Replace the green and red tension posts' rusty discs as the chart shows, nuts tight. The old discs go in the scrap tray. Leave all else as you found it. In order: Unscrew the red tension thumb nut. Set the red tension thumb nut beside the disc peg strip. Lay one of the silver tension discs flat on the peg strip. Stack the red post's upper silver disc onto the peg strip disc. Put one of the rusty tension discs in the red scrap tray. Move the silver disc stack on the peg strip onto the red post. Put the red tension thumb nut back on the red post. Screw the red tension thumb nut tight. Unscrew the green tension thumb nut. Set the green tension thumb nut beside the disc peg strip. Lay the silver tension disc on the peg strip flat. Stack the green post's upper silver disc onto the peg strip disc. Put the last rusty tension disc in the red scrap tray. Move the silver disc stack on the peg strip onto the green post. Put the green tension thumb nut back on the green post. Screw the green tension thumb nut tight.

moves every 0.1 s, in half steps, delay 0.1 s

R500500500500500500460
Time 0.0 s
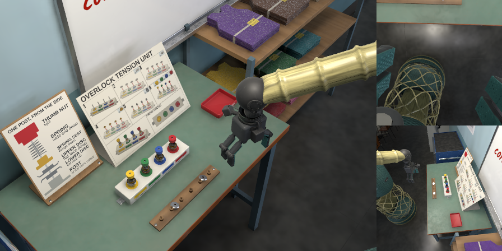C548 R542745443500600500584500554112e655647436

R494500506500502500460
R483500516500502500460
R468500530500504500460
R455500543500504500473e458512514
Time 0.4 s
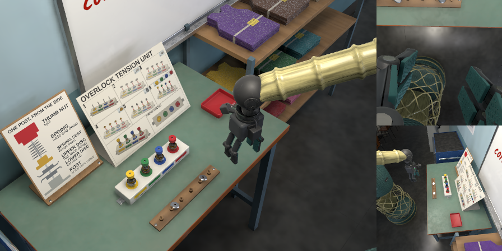C548 R539745445500600500585500553066e654648436

R442502553500504500500e447518521
R431506566502504501500e434524523
R423508572502504501500e427528525
R420510576502504501500e423532524
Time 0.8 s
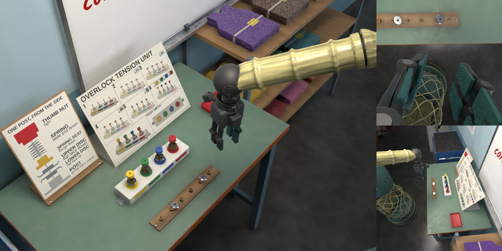C548 R526746458501600500586500550042e642651440

R420514576501506503500e421536524
R422518576e419540523
R422524574502504501500e419546523
R423530572502504501500
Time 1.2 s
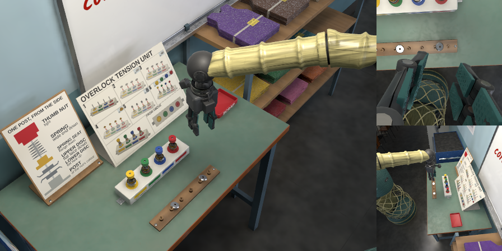C548 R509749475500600499588500547042e624660446

R425540571501504503500
R429550568501504503500
R437562560502506501500e426568521
R446574552
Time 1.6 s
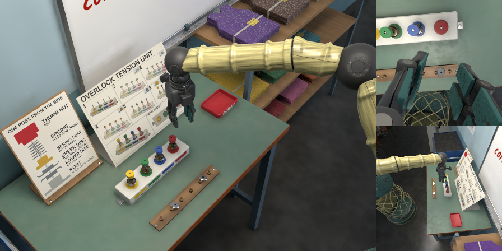C548 R493759490501600499590500544042e606672451

R461578538503504503500
R476572522503504503500
R488554511502504501500
R495538503502504501500
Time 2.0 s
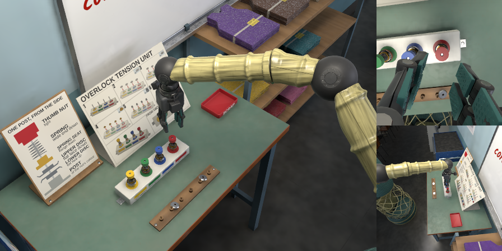C548 R486775497500600499591500542042e595685454

R497524501502504501500e500510506
hold
hold
hold
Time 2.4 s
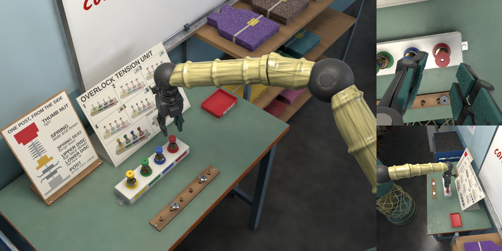C548 R486779498500600500592500540042e593688456

hold
hold
R500512500500512500500
R502524501499524502500
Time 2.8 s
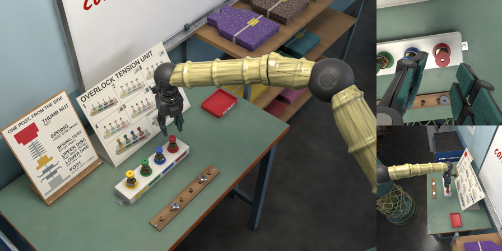C548 R485779498500600500592500539042e593688455

R503538505500528500500
R503548509500528500500
R502552507500526500500
R501548503500526500500e492518506
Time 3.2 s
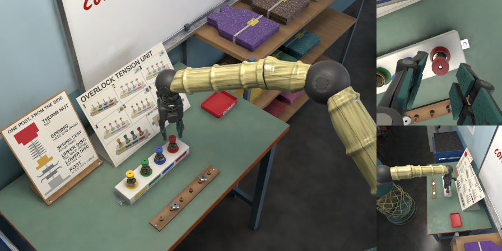C548 R486789499500600500598500518042e591690455

R500536500500528500500
R500524500500526500500
R500510500499516502500
hold
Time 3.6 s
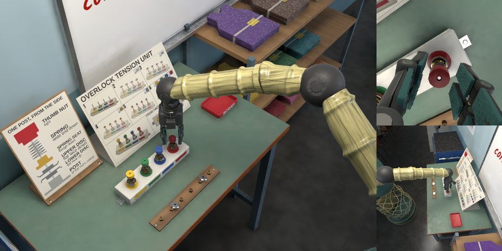C548 R486796499500600500600500499042e589692456

R502498501500500500500
R500500500500498500460
R498500499500500500460
R500500500500500500460
